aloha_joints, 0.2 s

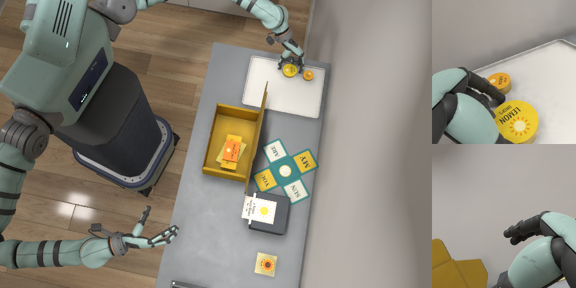R joints 13 82 -8 115 8 17 136, 507 -262 236, 19 97 -13, 95 -15 27, 81, tips 13 -10 103, 18 89 104, 3 90 105. L joints 50 72 -48 67 119 -38 23, 633 430 19, 14 -52 -84, -97 -25 0, 44, tips 12 -1 105, 13 -78 106, 5 -37 62. Torso joints 196. Base. Camera 681 -267 1280, -12 24 -96, 89 45 0
[0.879, 1.264, -0.834, 1.163, 2.072, -0.668, 0.398, 0.54, 0.012, -0.001, 0.105, 0.013, -0.078, 0.106, 0.005, -0.037, 0.062, 0.221, 1.429, -0.136, 2.002, 0.136, 0.304, 2.376, 1.00, 0.013, -0.010, 0.103, 0.018, 0.089, 0.104, 0.003, 0.090, 0.105, 0.196, 0.000, 0.000, 0.000]

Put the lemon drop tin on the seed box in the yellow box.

[0.878, 1.257, -0.835, 1.161, 2.069, -0.663, 0.399, 0.54, 0.013, 0.000, 0.105, 0.013, -0.078, 0.106, 0.005, -0.037, 0.061, 0.221, 1.429, -0.137, 2.002, 0.136, 0.305, 2.376, 1.00, 0.013, -0.010, 0.103, 0.018, 0.089, 0.104, 0.003, 0.090, 0.105, 0.196, 0.000, 0.000, 0.000]
